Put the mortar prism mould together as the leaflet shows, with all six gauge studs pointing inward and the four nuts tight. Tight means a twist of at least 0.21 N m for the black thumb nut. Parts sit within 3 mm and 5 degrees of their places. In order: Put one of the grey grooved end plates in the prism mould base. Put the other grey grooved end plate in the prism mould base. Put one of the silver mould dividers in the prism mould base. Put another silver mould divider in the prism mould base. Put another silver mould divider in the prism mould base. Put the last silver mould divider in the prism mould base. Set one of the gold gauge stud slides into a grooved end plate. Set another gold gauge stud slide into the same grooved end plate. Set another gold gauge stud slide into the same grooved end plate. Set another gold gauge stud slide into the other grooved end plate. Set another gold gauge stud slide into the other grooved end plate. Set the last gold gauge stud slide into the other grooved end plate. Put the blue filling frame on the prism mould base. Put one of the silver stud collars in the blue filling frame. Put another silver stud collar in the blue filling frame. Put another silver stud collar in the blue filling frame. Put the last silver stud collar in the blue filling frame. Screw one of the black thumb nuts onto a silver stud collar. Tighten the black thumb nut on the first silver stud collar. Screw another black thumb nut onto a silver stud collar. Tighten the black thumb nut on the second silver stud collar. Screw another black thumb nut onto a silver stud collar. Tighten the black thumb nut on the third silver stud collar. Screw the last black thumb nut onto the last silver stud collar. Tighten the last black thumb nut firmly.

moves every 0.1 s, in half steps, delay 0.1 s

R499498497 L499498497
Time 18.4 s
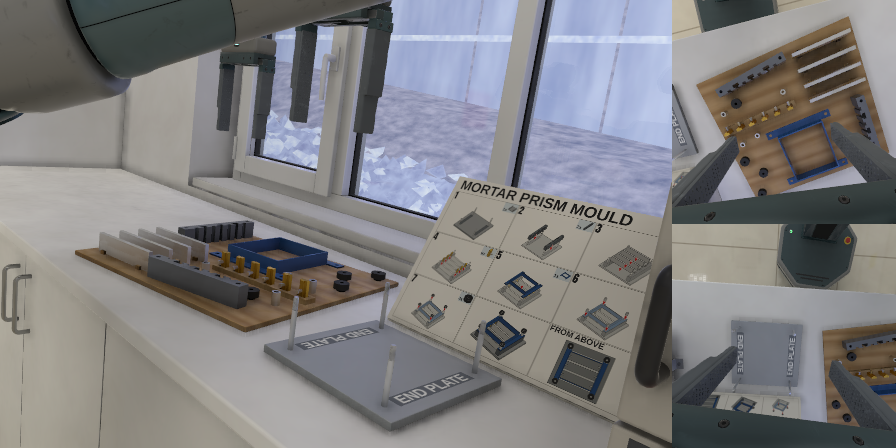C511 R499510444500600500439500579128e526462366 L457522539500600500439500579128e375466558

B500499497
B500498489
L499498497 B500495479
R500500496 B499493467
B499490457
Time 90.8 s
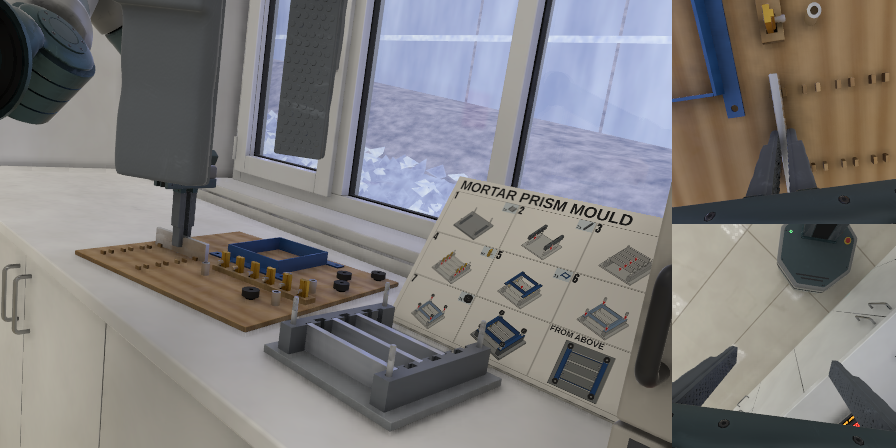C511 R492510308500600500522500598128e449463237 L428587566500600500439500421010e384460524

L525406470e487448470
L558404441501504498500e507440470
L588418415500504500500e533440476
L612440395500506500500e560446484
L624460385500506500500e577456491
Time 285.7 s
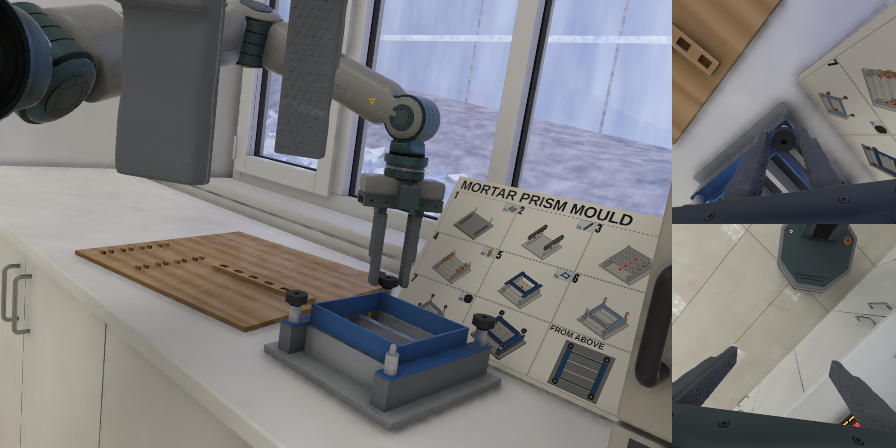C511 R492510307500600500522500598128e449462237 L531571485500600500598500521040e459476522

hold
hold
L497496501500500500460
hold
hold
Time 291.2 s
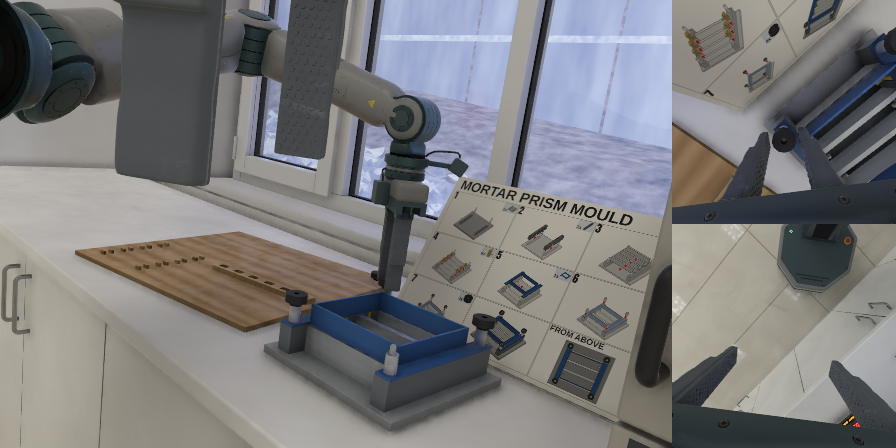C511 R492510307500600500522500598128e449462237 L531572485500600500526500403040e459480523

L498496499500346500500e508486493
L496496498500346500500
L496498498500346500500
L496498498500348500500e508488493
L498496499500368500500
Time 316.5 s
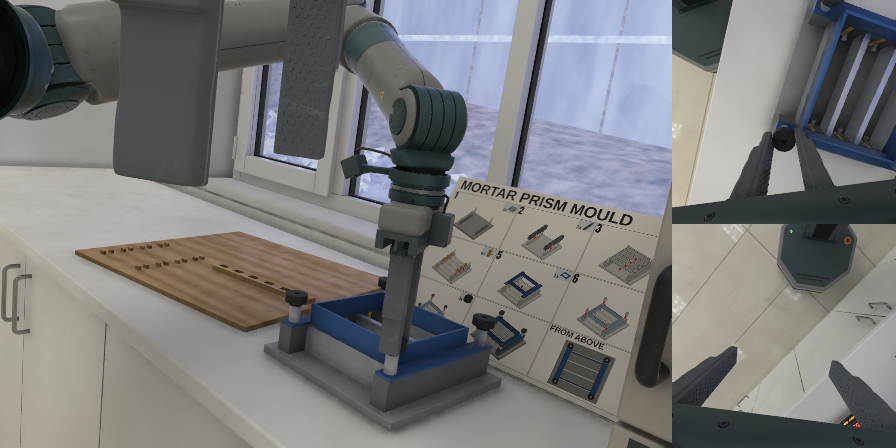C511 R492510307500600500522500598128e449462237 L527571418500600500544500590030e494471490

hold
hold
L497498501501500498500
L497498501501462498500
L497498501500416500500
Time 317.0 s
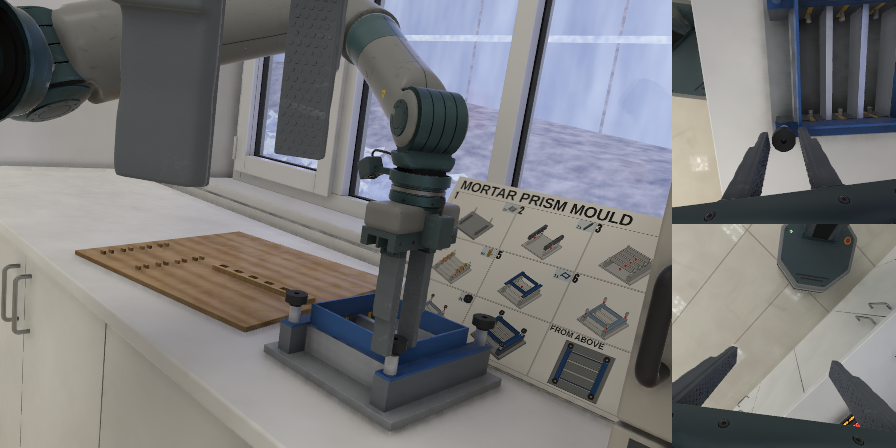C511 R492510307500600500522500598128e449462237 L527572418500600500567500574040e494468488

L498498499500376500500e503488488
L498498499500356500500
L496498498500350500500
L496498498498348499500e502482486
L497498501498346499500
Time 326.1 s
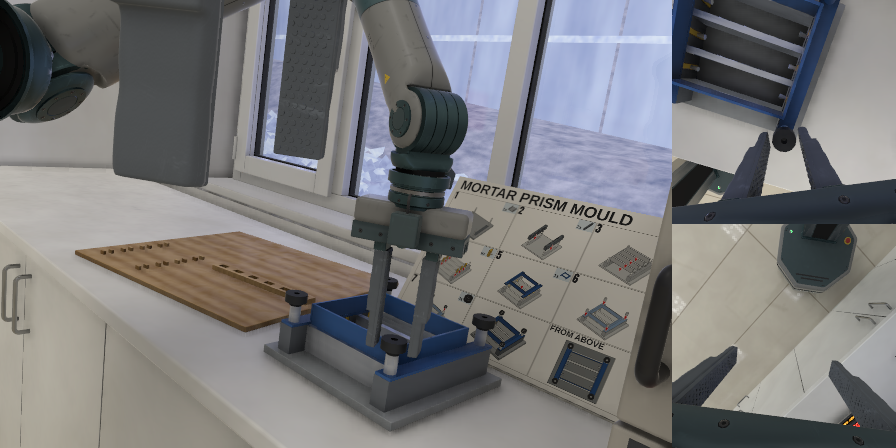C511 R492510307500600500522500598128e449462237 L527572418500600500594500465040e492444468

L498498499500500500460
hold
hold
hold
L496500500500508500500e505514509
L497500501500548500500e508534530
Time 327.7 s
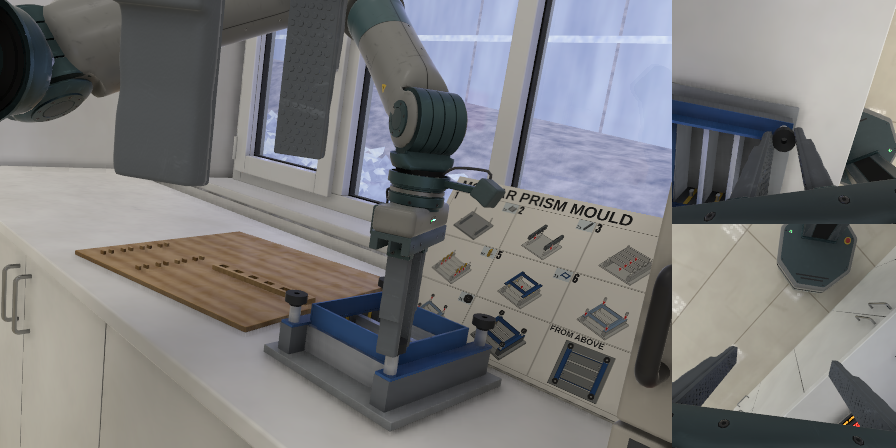C511 R492510307500600500522500598128e449462237 L527572418500600500444500417030e493458481

L498500499501654498500
L498500499501654498500e508532512
L498500499503654499500
L498500499500654500500
L498500499500654500500e505526509
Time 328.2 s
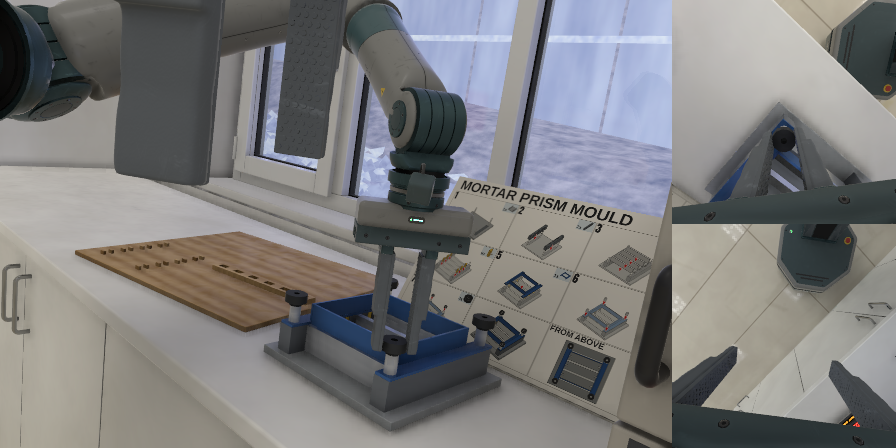C511 R492510307500600500522500598128e449462237 L527572418501600500400501508030e494463485

L498500499500654500500
L498500499500654500500
L498500499502654501500e506522507
L498500499502654501500
L498500499503654499500
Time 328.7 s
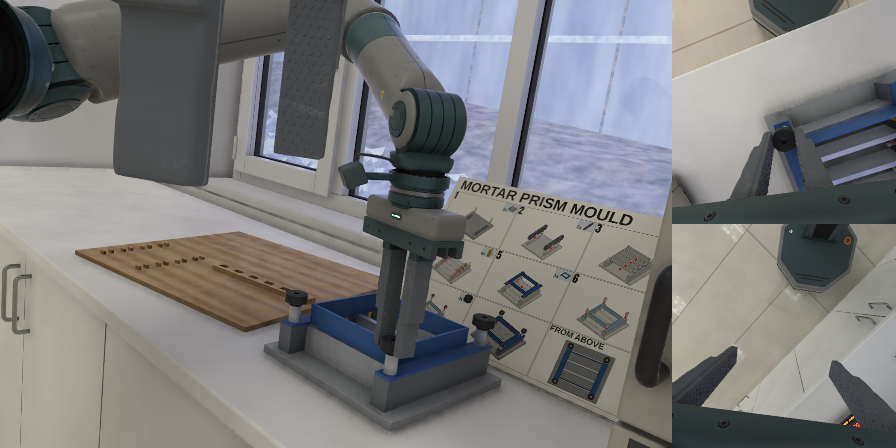C511 R492510307500600500522500598128e449462237 L527572418500600500459500591030e494467487

L498500499501654498500e505520504
L496500498501648498500
L496500498500626500500e503496493
L496500498502594501510e505476480
L498500499503556499500
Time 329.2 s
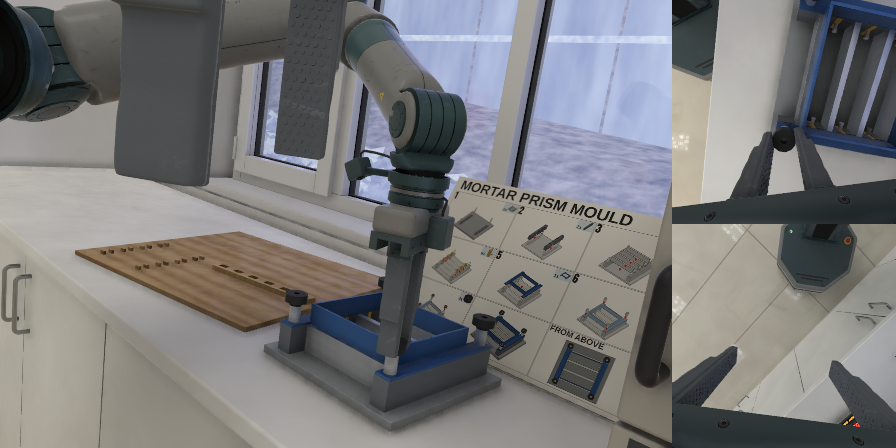C511 R492510307500600500522500598128e449462237 L527572418500600500553500585030e494470489

L498498499
hold
L497496501500492500500
L497498501498450499500
L497498501498402499500
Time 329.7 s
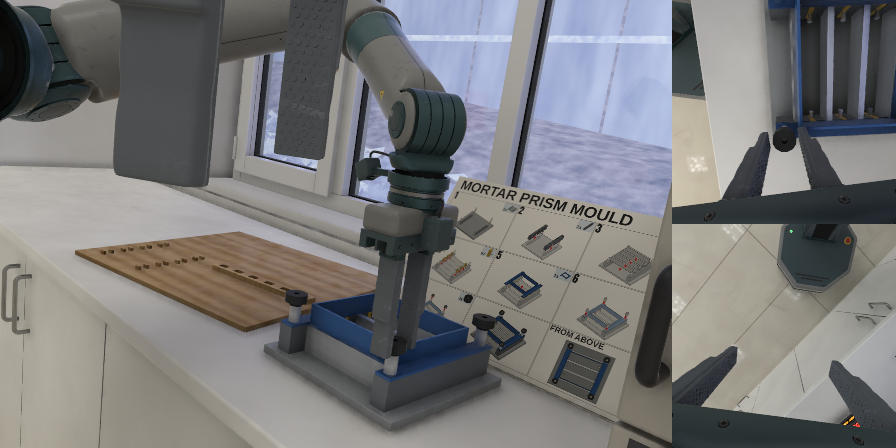C511 R492510307500600500522500598128e449462237 L527572418501600500565499576040e494467487

L498498499498368499500
L498498499500352500500
L497498501499348502500
L498498499500346500500e504482482
L497498501498346499500
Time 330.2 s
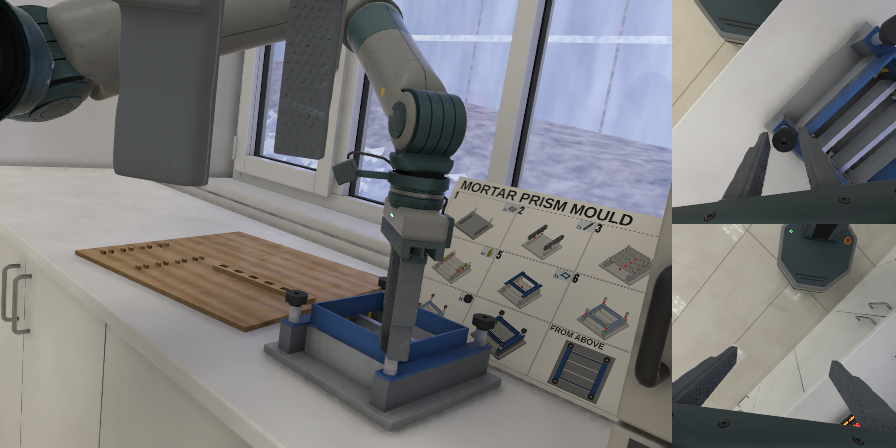C511 R492510307500600500522500598128e449462237 L527572418500600500481500598040e494463484

L497498501498346499500
L497498501498346499500
L496498498500346500500
L498498499500346500500
L498496499500346500500
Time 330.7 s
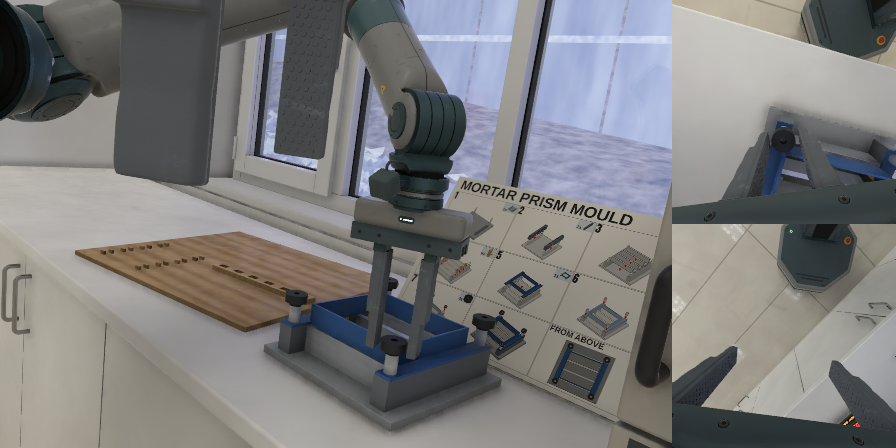C511 R492510307500600500522500598128e449462237 L527572418500600500405500531040e494458481

L497498501498348499500e500472471
L498498499498348499500
L496498500498348499500
L497498501500346500500
L498496499500346500500e499464453
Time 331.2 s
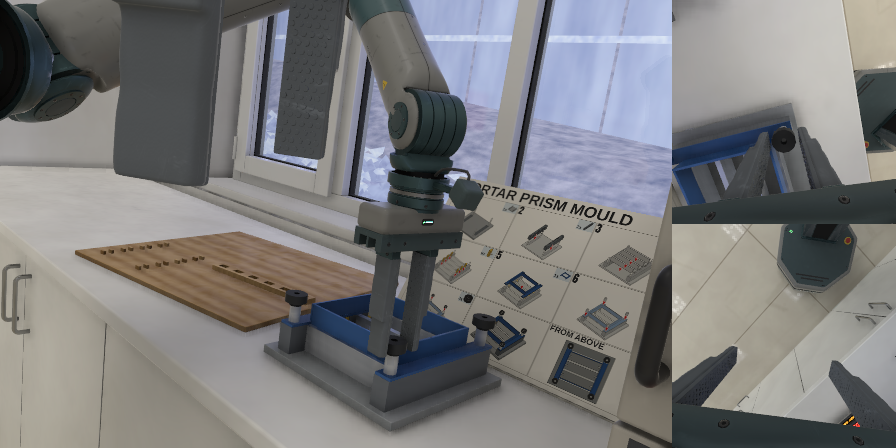C511 R492510307500600500522500598128e449462237 L527572418500600500426500433040e493451475

L498498499500346500500e501472461
L498498499500346500500e501484474
L497498501500346500500e502494486
L497498501500346500500e503500493
L497498501500346500500e503502497
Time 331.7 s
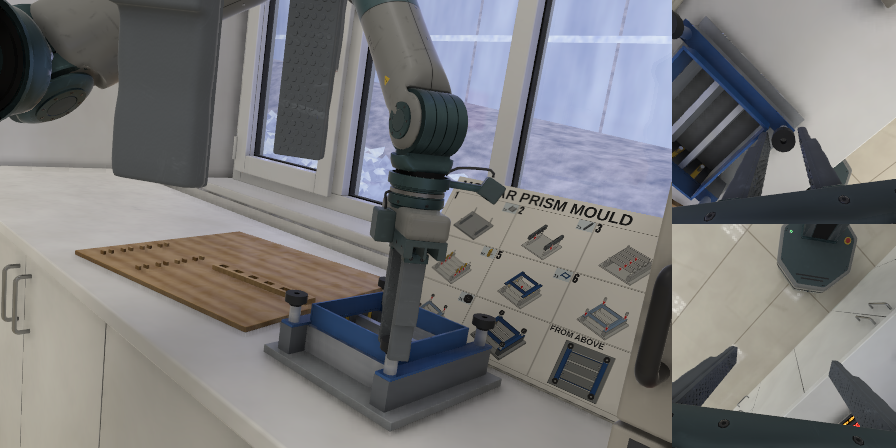C511 R492510307500600500522500598128e449462237 L527572418500600500523500403040e492445469

L497498501500346500500e505504498
L497498501500358500500e505504498
L498498499500398500500
hold
hold
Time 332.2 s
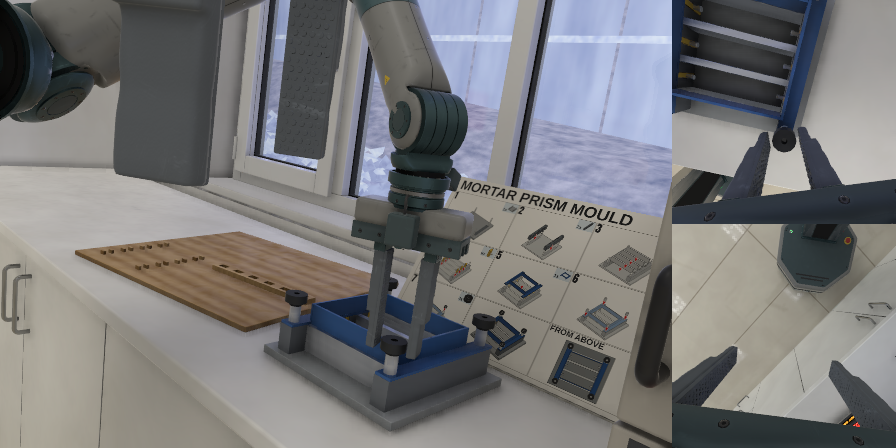C511 R492510307500600500522500598128e449462237 L527572418500600500592500460040e492445468

hold
hold
L497498501501500498461
hold
hold
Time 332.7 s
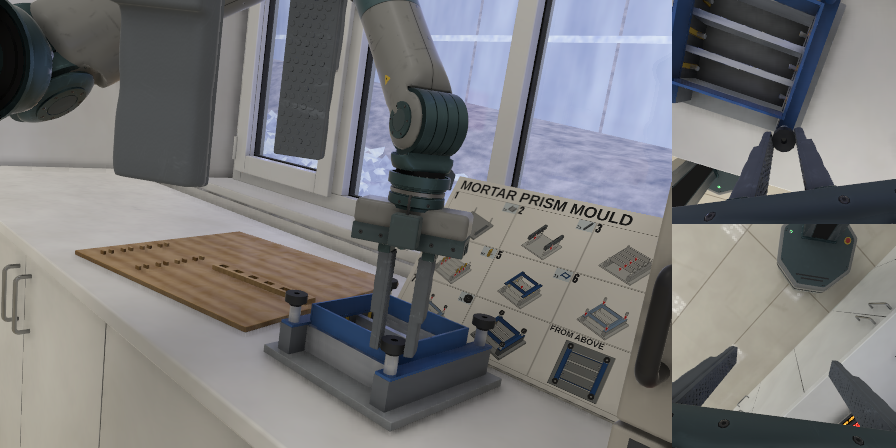C511 R492510307500600500522500598128e449462237 L527572418500600500594500465030e493444468

hold
Le505510504
L496500500500528500500e507538536
L496500500500572500500e510570569
L497498501500612500500e510578573
L497498501500634500500
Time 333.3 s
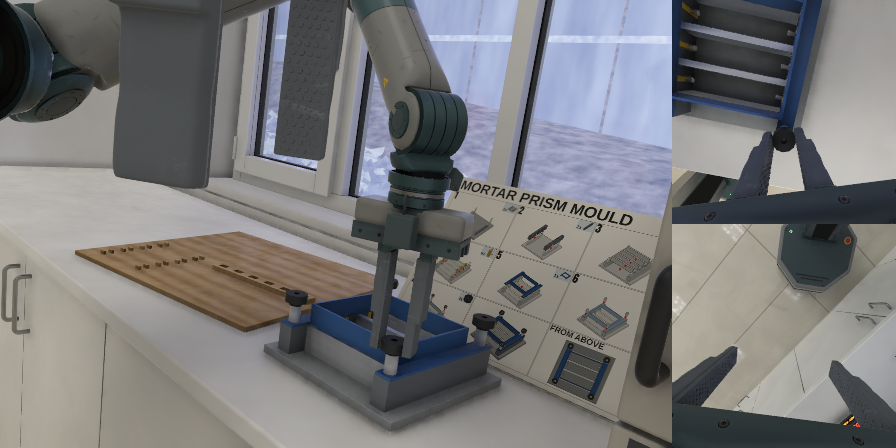C511 R492510307500600500522500598128e449462237 L527572418500600501585500447030e493448472

L497498501500642500500
L497500501500646500500e506544529
L497500501500646500500
L497500501500646500500
L497500501500644500500
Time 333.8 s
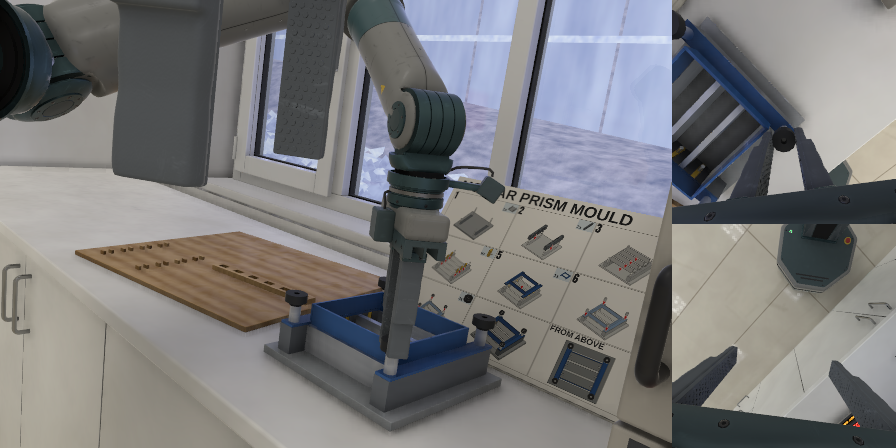C511 R492510307500600500522500598128e449462237 L527572418501600500503500400030e494458481

L497500501502642501500
L497500501502642501500
L497500501502642501500
L497500501502644501500
L497500501502646501500
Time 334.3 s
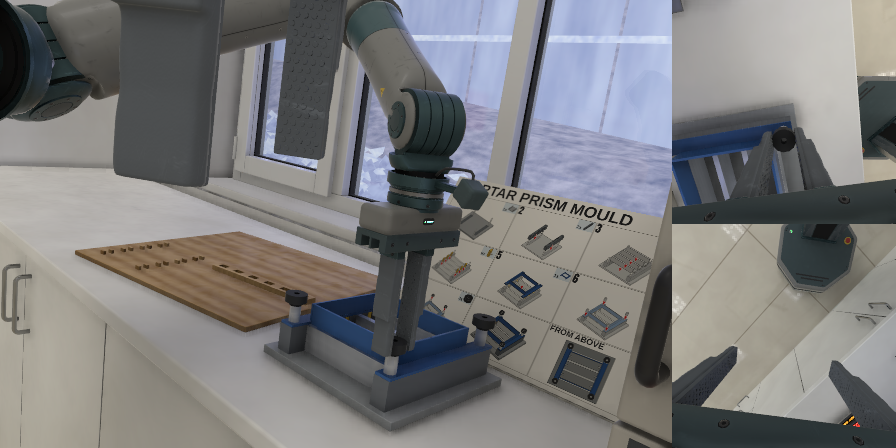C511 R492510307500600500522500598128e449462237 L527572418501600500418501442030e494462484

L497500501502646501500e505524509
L497500501502646501500
L498500499500646500500
L498500499500646500500
L498500499500632500500
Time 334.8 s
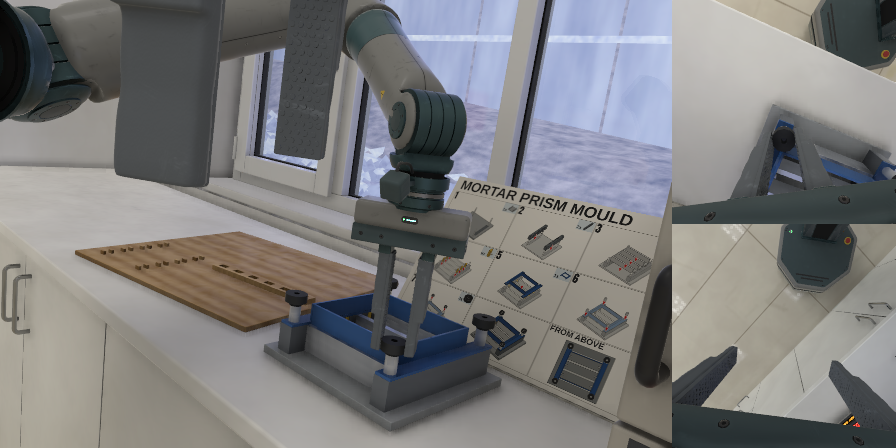C511 R492510307500600500522500598128e449462237 L527572418500600500408500538029e494466486

L496500498500610500500e504494491
L496498500500588500500
L496498500500574500500
L496498500500568500500
L496498500501566498500
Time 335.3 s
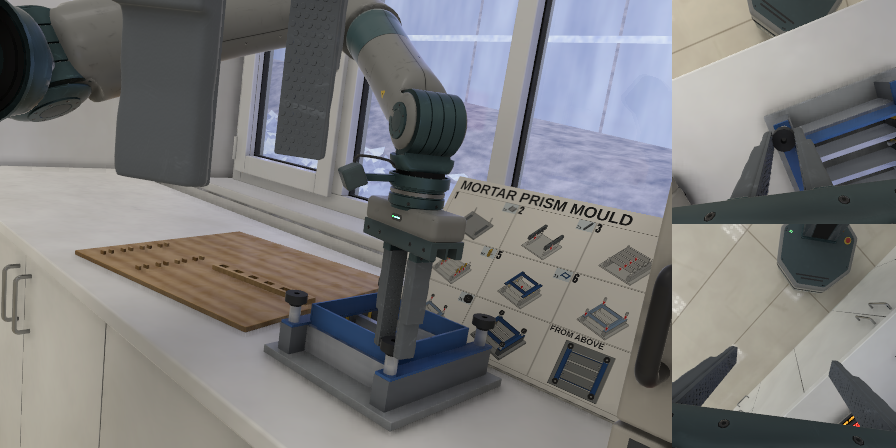C511 R492510307500600500522500598128e449462237 L527572418500600500454500589029e494465486

L496498500501566498500
L496498500501568498500
L496498500502560501500
L496498500502548501500
L497498501500494500500
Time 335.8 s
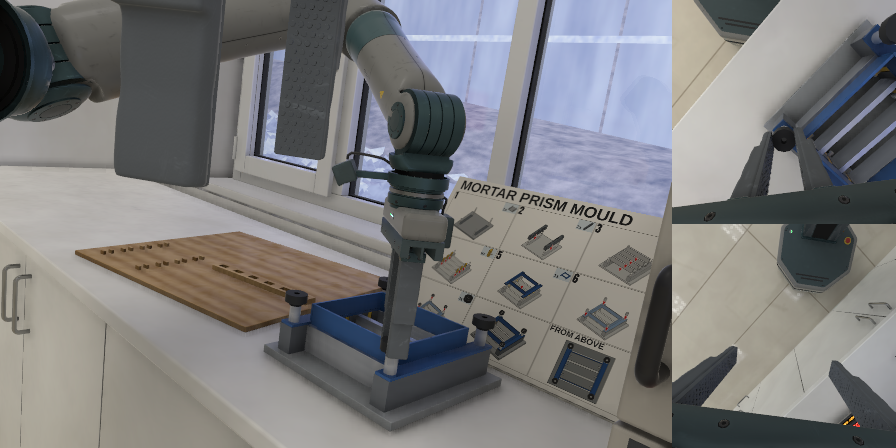C511 R492510307500600500522500598128e449462237 L527572418501600500495500600029e494466487

hold
hold
hold
hold
L497498501500496500511
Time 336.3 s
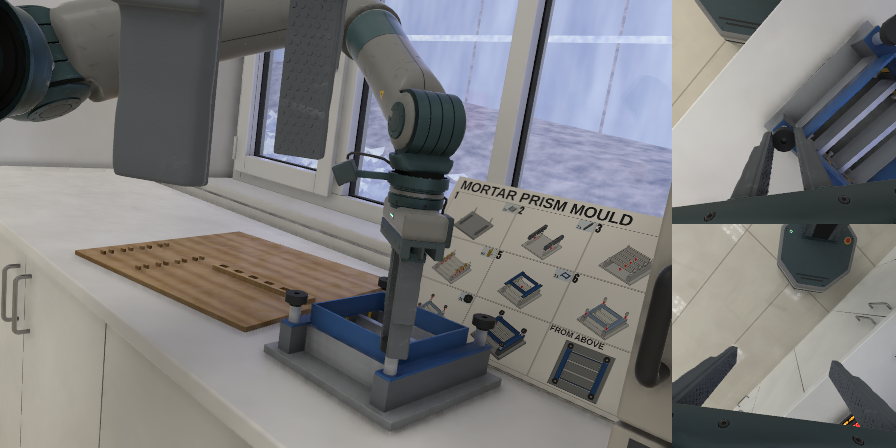C511 R492510307500600500522500598128e449462237 L527572418501600500491500600029e494466486

hold
L498498499
hold
hold
hold
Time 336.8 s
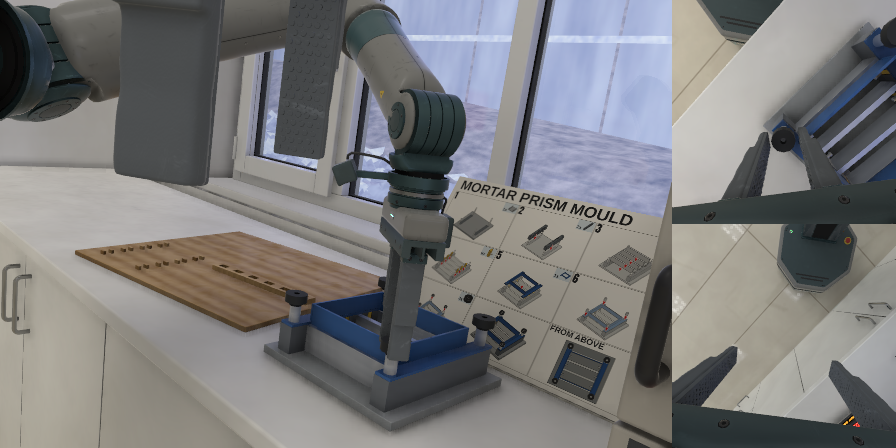C511 R492510307500600500522500598128e449462237 L527572418501600500490500599040e494466486

L498484499
L496468500
L496444500
L491424500e479472512
L482404501e470464517
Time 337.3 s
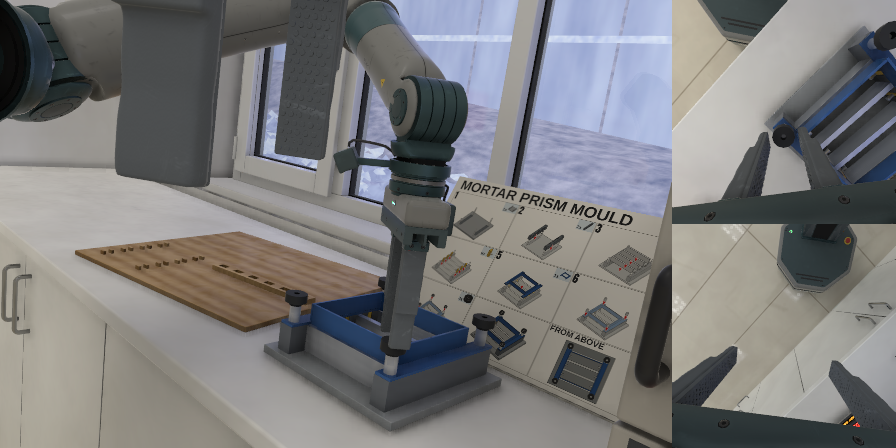C511 R492510307500600500522500598128e449462237 L527567418501600500490500599040e493464487

L473392501500500500530e464460521
L462400502
L458414505
L458440505
L468460503
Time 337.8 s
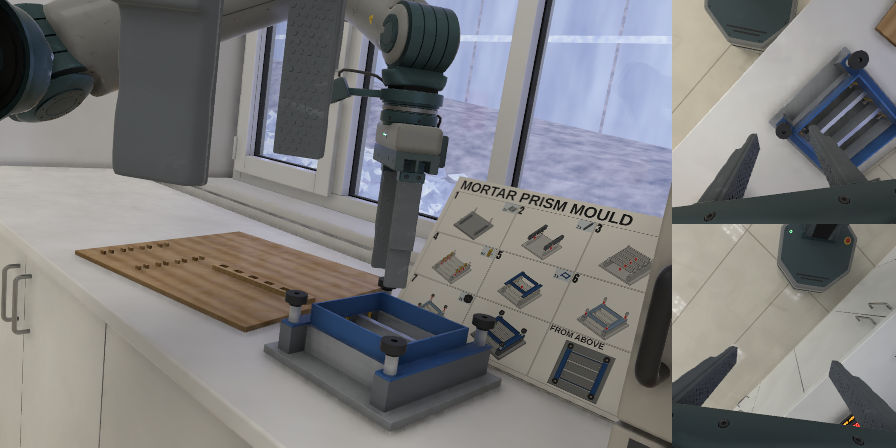C511 R492510307500600500522500598128e449462237 L521549418501600500490501599070e485456491

L479478502
L489488499
hold
hold
hold
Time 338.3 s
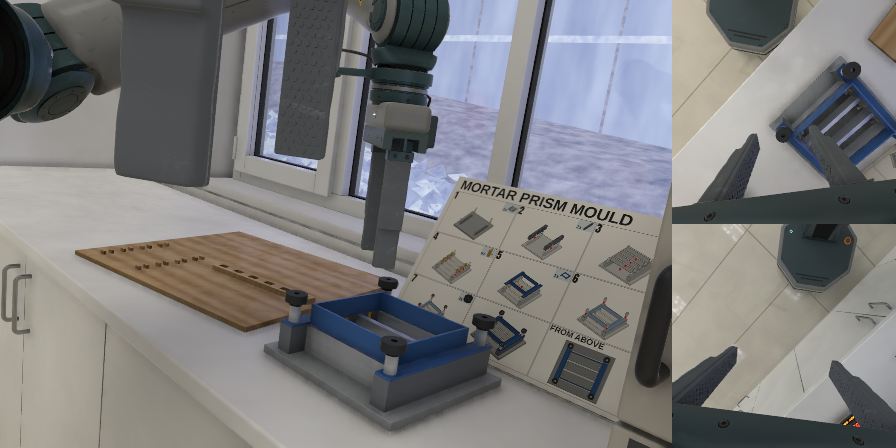C511 R492510307500600500522500598128e449462237 L518545419501600500490500599070e482454493

hold
hold
hold
hold
hold
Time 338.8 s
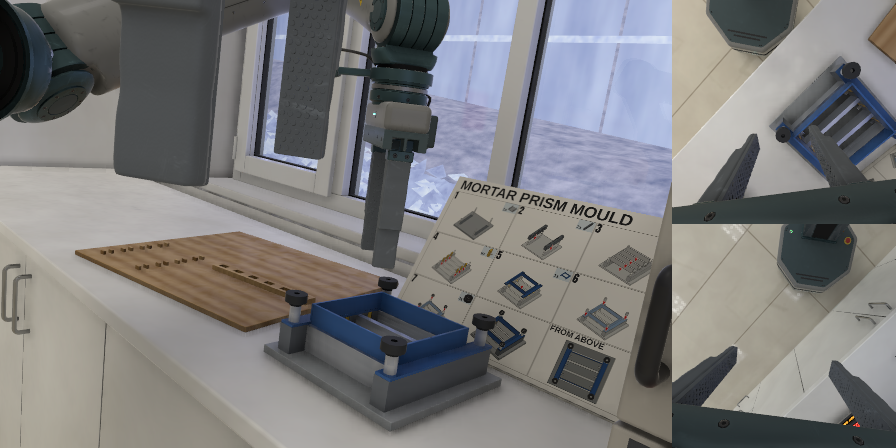C511 R492510307500600500522500598128e449462237 L518545419501600500490500599070e482454493

done
